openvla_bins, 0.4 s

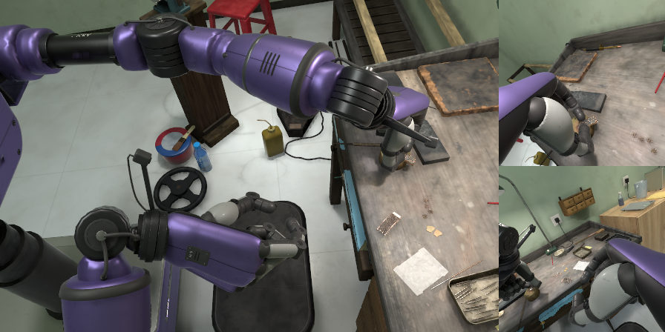R 68 99 740, 66 -22 72, 71 51 -49, 14, tips 29 53 196, 30 112 198, 11 76 130, -18 70 115, -37 69 104. L 373 -29 900, 26 63 73, -60 70 -39, 1, tips 29 -61 196, 31 -99 199, 12 -76 119, -17 -70 107, -37 -70 96. Camera 808, -15 -57 -81

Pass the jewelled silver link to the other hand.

131 126 128 128 128 128 22 128 128 128 128 128 128 128 128 128 128 128 128 128 128 128 127 127 126 128 128 128 0 128 128 128 128 128 128 128 127 123 127 127 124 127 126 123
